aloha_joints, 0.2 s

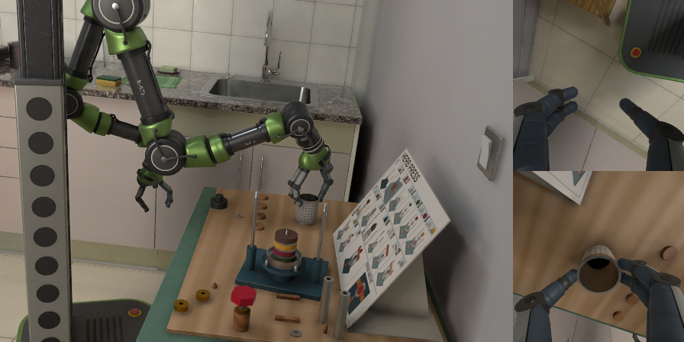R joints 15 12 103 17 -80 155, 575 -320 900, -2 0 -100, -98 -21 2, 54, tips 0 -36 145, 12 35 147, -12 35 147. L joints 3 -29 100 0 -97 0, 232 228 641, 25 1 -97, -97 -5 -25, 59, tips 0 39 145, 12 -37 146, -12 -37 146. Torso joints 627. Base. Camera 5 -1633 1500, 28 89 -35, 96 -27 9
[0.045, -0.500, 1.738, -0.001, -1.687, 0.003, 0.47, 0.000, 0.039, 0.145, 0.012, -0.037, 0.146, -0.012, -0.037, 0.146, 0.257, 0.218, 1.800, 0.293, -1.399, 2.713, 0.43, 0.000, -0.036, 0.145, 0.012, 0.035, 0.147, -0.012, 0.035, 0.147, 0.627, 0.000, 0.000, 0.000]

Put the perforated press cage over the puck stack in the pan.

[0.045, -0.500, 1.738, -0.001, -1.687, 0.003, 0.47, 0.000, 0.039, 0.145, 0.012, -0.038, 0.147, -0.012, -0.038, 0.147, 0.257, 0.217, 1.800, 0.293, -1.398, 2.713, 0.31, 0.000, -0.030, 0.145, 0.012, 0.030, 0.146, -0.012, 0.030, 0.146, 0.627, 0.000, 0.000, 0.000]
